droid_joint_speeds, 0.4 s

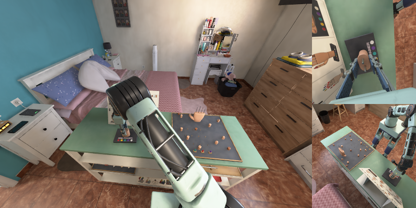R joints -51 51 -12 80 12 51 122, 455 404 895, -1 0 -100, -100 -7 1, 36. Torso joints 397. Base. Camera 5 141 1543, 76 6 -65, 8 -100 0

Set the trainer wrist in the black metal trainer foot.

[0.00, 0.00, 0.00, 0.00, 0.00, -0.01, 0.00, 0.62, 0.000, 0.000, 0.000, 0.000]
